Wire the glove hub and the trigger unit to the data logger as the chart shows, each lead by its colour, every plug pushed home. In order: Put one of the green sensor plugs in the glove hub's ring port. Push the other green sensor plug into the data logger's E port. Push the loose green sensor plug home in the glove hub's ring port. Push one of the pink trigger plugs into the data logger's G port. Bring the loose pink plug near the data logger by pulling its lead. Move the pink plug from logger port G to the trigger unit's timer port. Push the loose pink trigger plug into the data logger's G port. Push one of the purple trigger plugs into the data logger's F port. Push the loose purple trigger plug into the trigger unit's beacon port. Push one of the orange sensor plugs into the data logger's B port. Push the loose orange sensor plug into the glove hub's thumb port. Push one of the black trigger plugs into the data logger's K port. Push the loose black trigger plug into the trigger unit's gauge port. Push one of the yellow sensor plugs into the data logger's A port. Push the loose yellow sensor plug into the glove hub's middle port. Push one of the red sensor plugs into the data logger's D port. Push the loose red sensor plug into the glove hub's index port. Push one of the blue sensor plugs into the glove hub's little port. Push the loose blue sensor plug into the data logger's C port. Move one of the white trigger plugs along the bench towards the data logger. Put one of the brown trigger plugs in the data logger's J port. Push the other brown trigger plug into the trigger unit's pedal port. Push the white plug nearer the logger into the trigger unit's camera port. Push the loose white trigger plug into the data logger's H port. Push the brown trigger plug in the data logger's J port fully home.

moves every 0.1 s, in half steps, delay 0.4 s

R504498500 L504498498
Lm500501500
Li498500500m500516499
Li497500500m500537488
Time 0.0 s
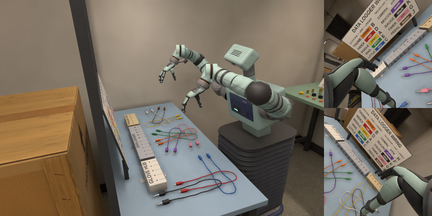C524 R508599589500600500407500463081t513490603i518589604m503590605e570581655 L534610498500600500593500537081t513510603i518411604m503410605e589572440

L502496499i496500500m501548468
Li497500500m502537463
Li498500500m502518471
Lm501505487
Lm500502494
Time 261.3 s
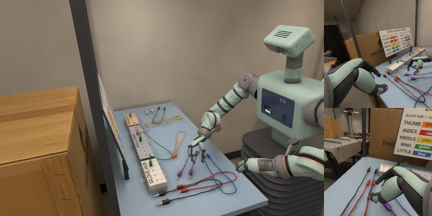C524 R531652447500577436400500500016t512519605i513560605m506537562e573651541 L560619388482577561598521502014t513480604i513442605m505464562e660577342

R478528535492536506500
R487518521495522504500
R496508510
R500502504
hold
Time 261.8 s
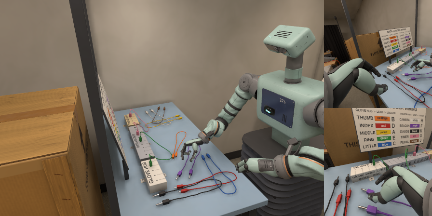C524 R521660461463566434413500549016t513519605i513560605m506537562e587660541 L560619388482577561598521502014t513480604i513442605m505464562e660577342

hold
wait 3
R497504497
R492512490500496500500
R486522482498492501500
R481530475497490499500
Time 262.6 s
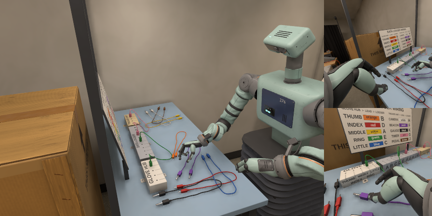C524 R519662463458564436416499555016t513519605i513560605m506537562e588660541 L560619388482577561598521502014t513480604i513442605m505464562e660577342

R484532476500490500500
R488532481498492501500e480490499
R494526490
R497520499
R501514502
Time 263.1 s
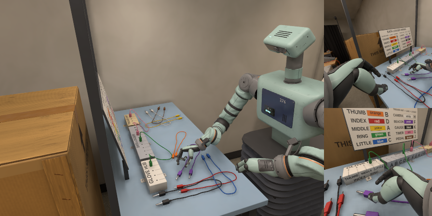C524 R516668458462564434413500550016t513519605i513560605m506537562e585659540 L560619388482577561598521502014t513480604i513442605m505464562e660577342

R501508502
hold
hold
Rt500503500i500497500
Rt500505500i500495500
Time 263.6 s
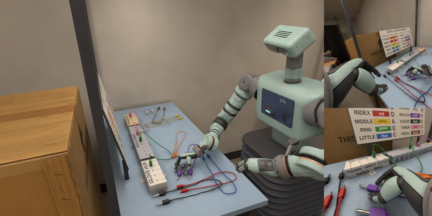C524 R514675455463564432412500548016t513519605i513560605m506537562e584658540 L560619388482577561598521502014t513480604i513442605m505464562e660577342

Rt500505500i500495500
Rt500505500i500494500
Rt499504500i500494500
Rt500505500i501494500
Rt500505500i501494500
Rt500503499i501496499
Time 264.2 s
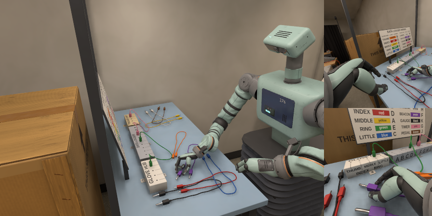C524 R514675455463564432412500548009t513524605i513555606m506537562e584658540 L560619388482577561598521502014t513480604i513442605m505464562e660577342

Rt501511496i502488495m500500498
Rt501518493i503481492m500500497
R503496501i503483493
R503488503t501511497i502491497m500500497
R502480504m500500497
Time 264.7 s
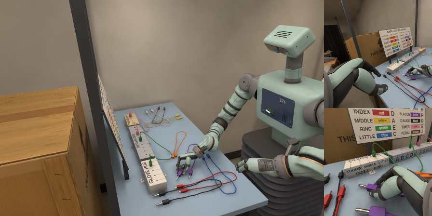C524 R514675455463564432412500548004t513526605i513550606m506537562e583658540 L560619388482577561598521502014t513480604i513442605m505464562e660577342

R501466502
R501454502502498499500i501490496m500500497e486492497
R500452506506492498500e475486508
R499454513511482495500
R498458522518470492500m500500498
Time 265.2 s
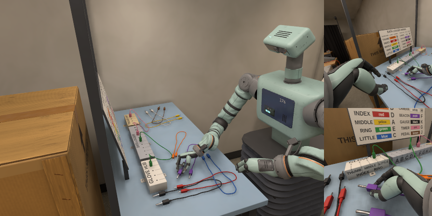C524 R514671455463564432412500548003t513527604i514550605m506537558e583658540 L560619388482577561598521502014t513480604i513442605m505464562e660577342

R500462530525460492500t502512496i501489496m500500498
R500464532529454492500t502514495i501486495e441436557
R501464534532450493500t503517494i502484494m500501498
R501466534533450497500t503519493i503482493
R500466532532450500500t503521492i504480491
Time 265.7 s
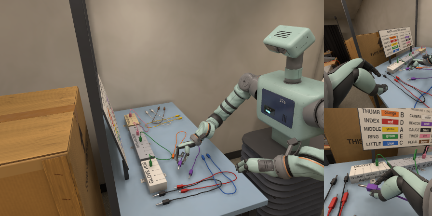C524 R515660460481574436404499527003t513527604i514550605m506537554e574651547 L560619388482577561598521502014t513480604i513442605m505464562e660577342

R501468530533450502500t503523490i504478489
R501470530533450506500
R503476529532450509500
R504480526531450511500i504478490
R504482524528452515500
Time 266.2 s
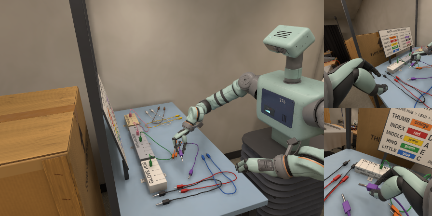C524 R516653469507592460402499480003t514528604i513549605m506538553e561632559 L560619388482577561598521502014t513480604i513442605m505464562e660577342

R506484526527452517500
R506484526526450522500t501515494i503483493
R506484526524450522500t501512496i502486495
R509486527521452524500t500509497i501489496
R509486527518452527500
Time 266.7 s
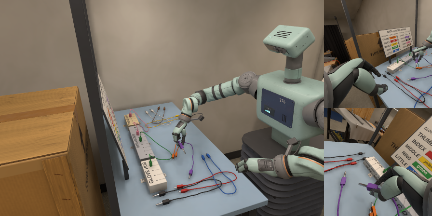C524 R516648477506600492422499438003t514529604i513550605m506538553e556619564 L560619388482577561598521502014t513480604i513442605m505464562e660577342

R510486529517450530500t501510497
R510488530515450531500
R508488531510452530500
R508488529507452532500e530500537
R508488529504452531500e536502539
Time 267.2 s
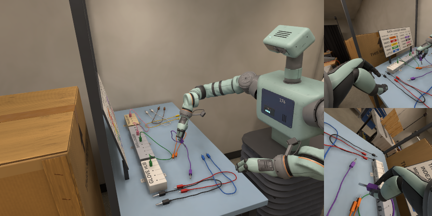C524 R517645484479597508460499408004t514527604i513550605m506538553e558614571 L560619388482577561598521502014t513480604i513442605m505464562e660577342

R508488529501456530500
R505490524501466523500
R504494516499478513500
R502498506499490507500
R501498502
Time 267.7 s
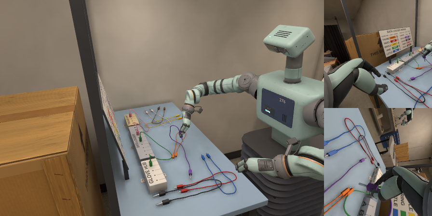C524 R518641492449586497505499400004t514527604i513550605m506538553e567613582 L560619389482577561598521502014t513480604i513442605m505464562e660577342

hold
hold
hold
B503493500
B508481501
B513469502
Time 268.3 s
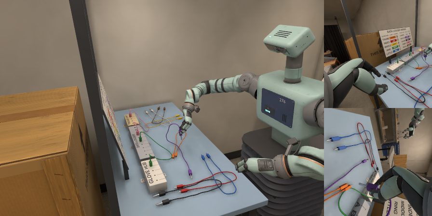C524 R518641494444582491515500401004t514527604i513550605m506538553e570612585 L560619389482577561598521502014t513480604i513442605m505464562e660577342

B517459502
B520451501
Rt500511497 B522447501
B522446502
B521449502
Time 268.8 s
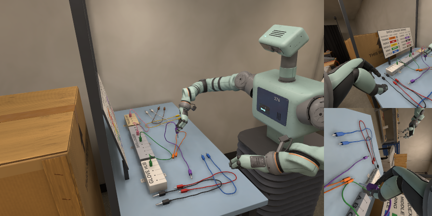C524 R510641503444582491515500401004t514527604i513550605m506538553e561612595 L553619398481577561598521503014t513480604i513442605m505464562e652577353

B519455502
B516463501
B511475501
B505488501
hold
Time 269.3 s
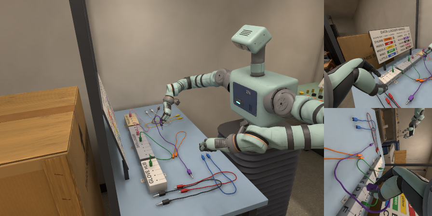C524 R490641527444582491516499401004t514527604i513550605m506538553e541612618 L533618423481577560598521503014t513480604i513442605m505464562e634577377

hold
hold
hold
hold
hold
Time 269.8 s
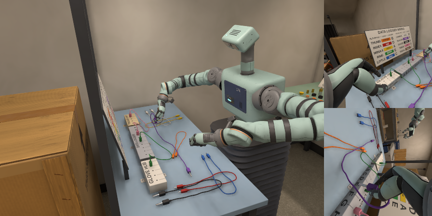C524 R486641532444582491516500401004t514527604i513550605m506538553e536612624 L529619427481577561598521504014t513480604i513442605m505464562e630577382

hold
Rt499511497
hold
hold
hold
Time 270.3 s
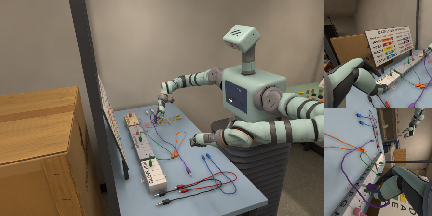C524 R486641532444582491516500401004t514527604i513550605m506538553e536612624 L529619428481577560598521504014t513480604i513442605m505464562e629577382

hold
R488502498501498502500
R474506494499496503500
R456512488498492505500
R439518484499490507500
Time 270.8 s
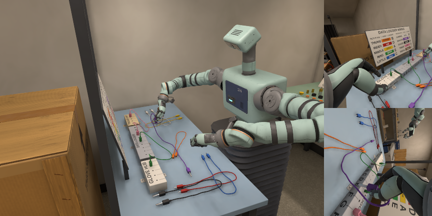C524 R486641532444582491516500401004t513527605i513550605m506538553e536612624 L529619428481577561598521504014t513480604i513442605m505464562e630577382

R429520484499490509500t501513495i502488495
R429520484497490510500t502516494i503485494
R440520486497490508500t502518493i503483493
R454520489499494507500t502520492i503481492
R474514494500498504500t503522491i504479490
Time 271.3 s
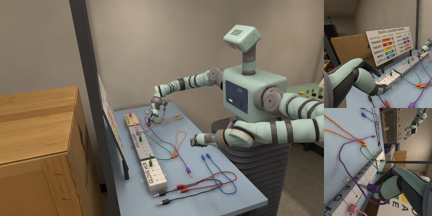C524 R471646528441579486523500403004t513527604i513550605m506538553e531617616 L529619427481577561598521504014t513480604i513442605m505464562e630577382

R490508497i503477490
R497502499t503519493i500480491
Rt503512496i502486495
Rt502510497i502489496
hold
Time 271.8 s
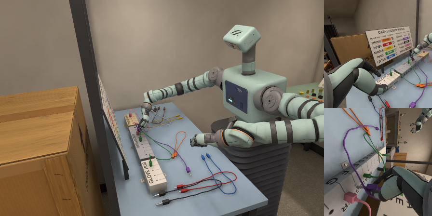C524 R460651525439577482529500404003t511528604i514550605m506538553e527622609 L529619427481577561598521504014t513480604i513442605m505464562e630577382

Ri501488496
hold
hold
R504500505494500502500
R505502507488500503500
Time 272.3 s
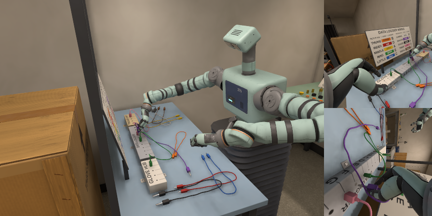C524 R460651525438577482528500404004t512527604i513550605m506538552e527622608 L529619427481577561598521504014t513480604i513442605m505464562e630577382

R505502507486500503500
R503502507488500503500
R502500506493500503500
hold
hold
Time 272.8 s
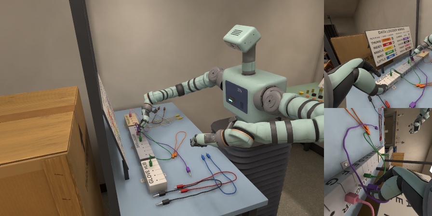C524 R460652526437574476528494404004t512527604i513550605m506538552e530624610 L529619427481577561598521504014t513480604i513442605m505464562e630577382

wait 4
R503498501
hold
R503500501498500501500
hold
R500500500
R498502496
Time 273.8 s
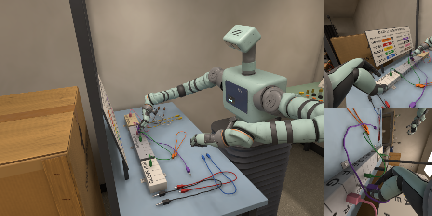C524 R461652526436573474529491405004t512527604i513550605m506538552e531626611 L529619428481577561598521504014t513480604i513442605m505464562e630577382

R498504496
R499506498
R500506500
R503506501
hold
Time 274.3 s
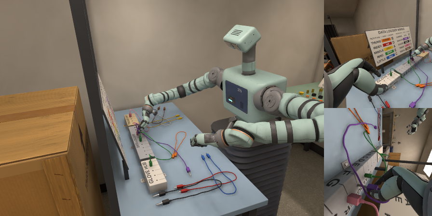C524 R460654526436572474529490405004t512527604i513550605m506538552e531627610 L529619427481577561598521504014t513480604i513442605m505464562e630577382

hold
hold
hold
hold
hold
hold
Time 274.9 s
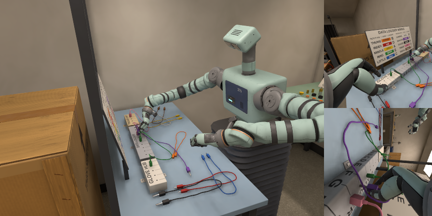C524 R460655526436572474529490405004t512527604i513550605m506538552e532628609 L529619428481577561598521504014t513480604i513442605m505464562e630577382

R503502501t502516495i503484494
R503508501t502517494i503483493
R501510502t503517494
R501514502t503519493i503481492
R499518503t505522491i505478490
R497520503t505526489i504475487
R500522504t506528487i504471484
R499524503500500500500t507531484i507469482
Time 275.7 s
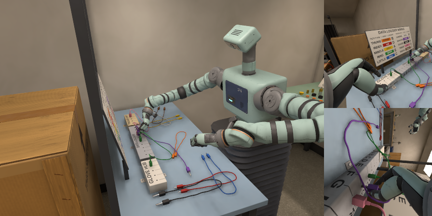C524 R460657526436572473529490405003t511528604i514549605m506538552e532629609 L529619427481577561598521504014t513480604i513442605m505464562e630577382

R499524503t508534482i508466479
R497520503
hold
R499510503
hold
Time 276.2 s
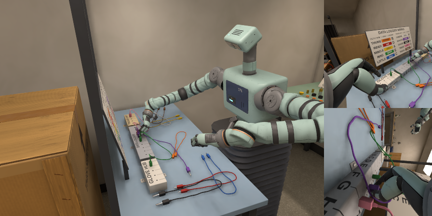C524 R460661526436572473529490405002t509529604i513549605m506538552e533631608 L529619427481577561598521504014t513480604i513442605m505464562e629577382

hold
R499508503
R499504503
R500498500
R502492499
R503490501
R503488501t507533483i507468481
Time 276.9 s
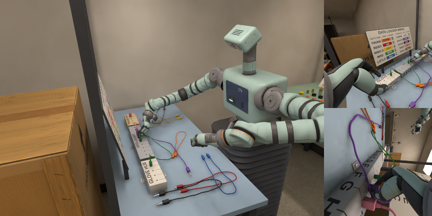C524 R460662526436572473529489405002t509529604i513549605m506538552e533632608 L529619427481577561598521504014t513480604i513442605m505464562e629577382

Rt506528488i506473486
Rt506531485i506470483
Rt506534482i507467480
Rt506536480i507466478
hold
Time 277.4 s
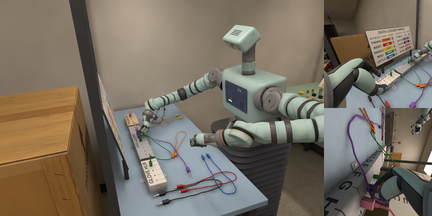C524 R460661526436572473529490405002t511528604i514549605m506538552e533631608 L529619428481577561598521504014t513480604i513442605m505464562e630577382

Ri507466478
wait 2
Rt505533483i506469481m500500501
Rt503518493i502484492m500500503
Rt502499499i500503499m500499507
Rt501492500i499511500m500499506
Rt501491500i500512500
Rt500491500i500511500
